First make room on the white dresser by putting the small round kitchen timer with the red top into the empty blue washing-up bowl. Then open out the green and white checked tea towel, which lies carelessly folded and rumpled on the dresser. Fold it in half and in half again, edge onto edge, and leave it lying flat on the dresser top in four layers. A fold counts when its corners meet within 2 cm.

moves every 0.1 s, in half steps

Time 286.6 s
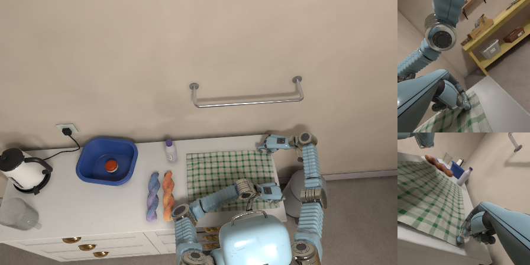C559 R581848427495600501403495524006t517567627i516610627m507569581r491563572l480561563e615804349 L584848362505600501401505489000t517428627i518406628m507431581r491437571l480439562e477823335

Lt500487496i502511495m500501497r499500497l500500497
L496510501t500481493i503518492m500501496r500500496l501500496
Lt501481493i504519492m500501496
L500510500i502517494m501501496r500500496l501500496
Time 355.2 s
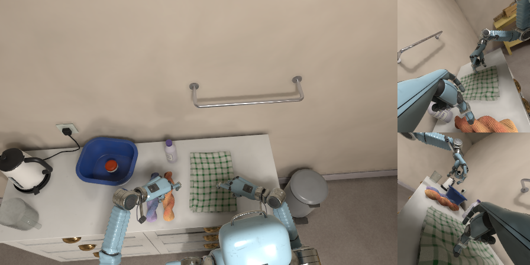C559 R526837372470594513414467540040t516545628i516633628m507569582r491563572l479560563e602847297 L460809357499600500419499441040t516455628i516367627m507431582r491437572l479439563e413793273

R498500575e489488561
R499510549
R499522524502500500500
R500528508
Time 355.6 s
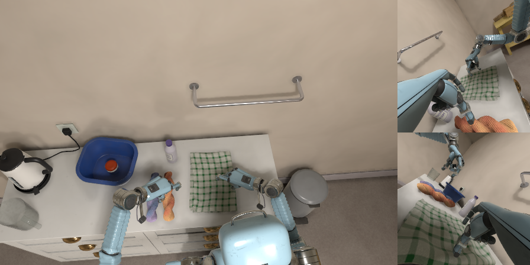C559 R526840381470594513414467539040t516545628i516633628m507569582r491563572l479560563e601845306 L460809357499600500419499441040t516455628i516367627m507431582r491437572l479439563e413794273

R502528500
R502510498
R500486500
R499470516
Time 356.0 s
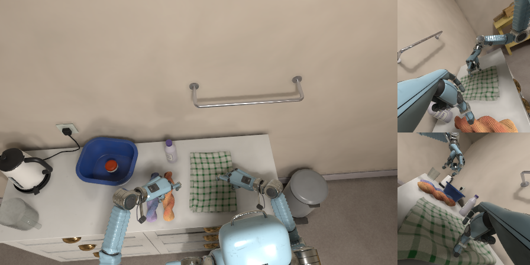C559 R526840382470594514414467540040t516545628i516633628m507569582r491563572l479560563e601845305 L460809357499600500419499441040t516455628i516367627m507431582r491437572l479439563e413793273

R498468536
R498480563
R496492583e483476568
R496500585e478474563
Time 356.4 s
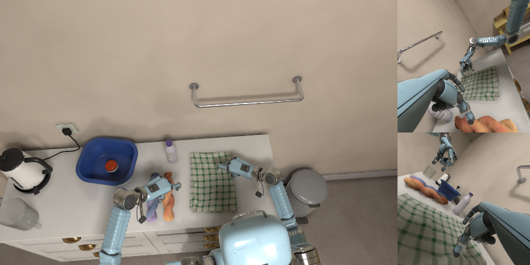C559 R525837397470594513414467539040t516545628i516633628m507569582r491563572l479560563e599841317 L460809357499600500419499441040t516455628i516367627m507431582r491437572l479439563e413794273

R494502572
R498510547
R501522523
R502528509
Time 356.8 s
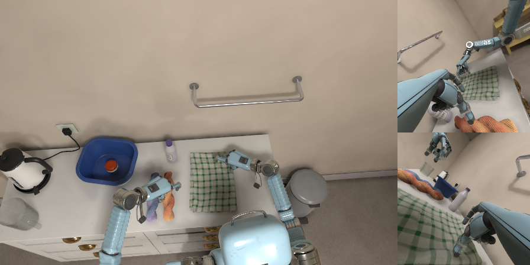C559 R525840406470594513414467539040t516545628i516633628m507569582r491563572l479560563e596838324 L460809357499600500419499441040t516455628i516367627m507431582r491437572l479439563e413793273

R502528502
R500508498
R501482496
R513462495500502500500
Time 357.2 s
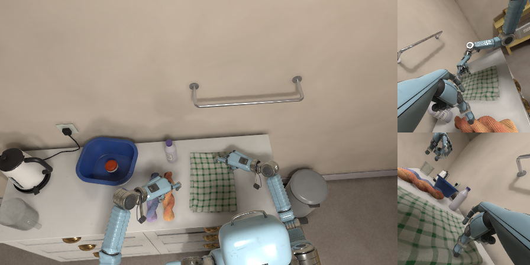C559 R525840405470594514414467540040t516545628i516633628m507569582r491563572l479560563e597838324 L460809357499600500419499441040t516455628i516367627m507431582r491437572l479439563e413793273

R529456490500504500500
R554456479500508500500
R572462469500512500500
R557476476500510500500e528506473
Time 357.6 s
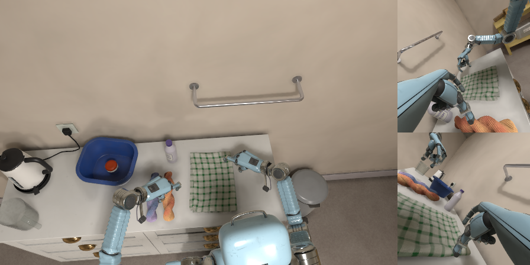C559 R537831401471594516418467546040t516545628i516633628m507569582r491563572l479560563e604838320 L460809357500600500419499441040t516455628i516367627m507431582r491437572l479439563e413793273

R523492489e508504490
R502500498
L500500500
R502498498
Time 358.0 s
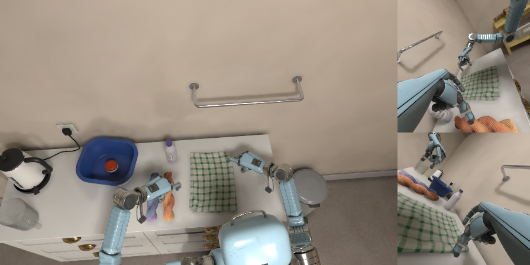C559 R539830400471594516418467546040t516545628i516633628m507569582r491563572l479560563e605839319 L460809357499600500419499441040t516455628i516367627m507431582r491437572l479439563e413794273

R532486486500504500500
R570470472500510500500
R590462462500514500500
R593462461498514500500e545498461
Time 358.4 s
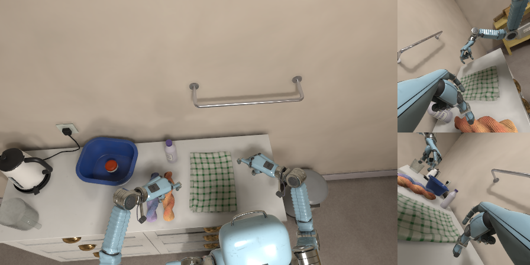C559 R551825395472594518421467552040t516545628i516633628m507569582r491563572l479560563e612839314 L460809357500600500419499441040t516455628i516367627m507431582r491437572l479439563e413793273

R586464464498514500500 L498500500
R577468468498512500500
R559476474500508500500
R540484484500506500500
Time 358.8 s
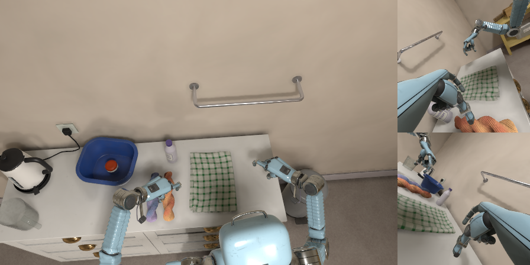C559 R569818388474594521426467559040t516545628i516633628m507569582r491563572l479560563e621837306 L460809357500600500419499441040t516455628i516367627m507431582r491437572l479439563e413794273

R520492494
R507498497
hold
hold
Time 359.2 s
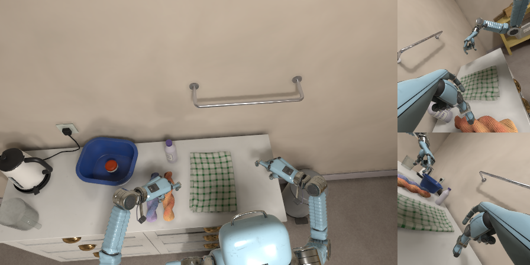C559 R570817387474594521427467560040t516545628i516633628m507569582r491563572l479560563e622837305 L460809357499600500419499441040t516455628i516367627m507431582r491437572l479439563e413794273

hold
hold
hold
hold
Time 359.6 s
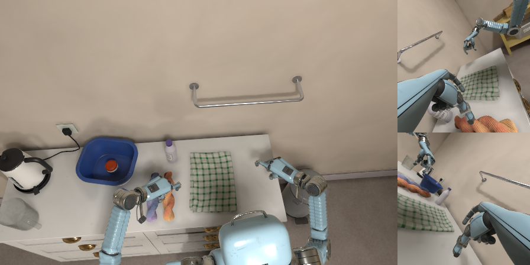C559 R570817387474594521427467560040t516545628i516633628m507569582r491563572l479560563e622837305 L460809357499600500419499441040t516455628i516367627m507431582r491437572l479439563e413793273

hold
hold
hold
hold
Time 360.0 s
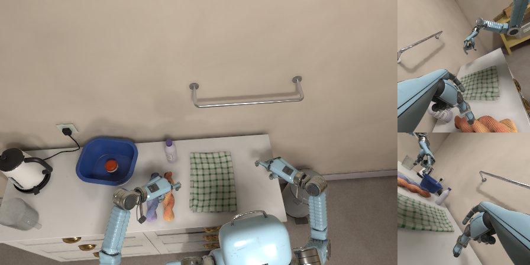C559 R570817387474594521427467560040t516545628i516633628m507569582r491563572l479560563e622837305 L460809357499600500419499441040t516455628i516367627m507431582r491437572l479439563e413793273

done
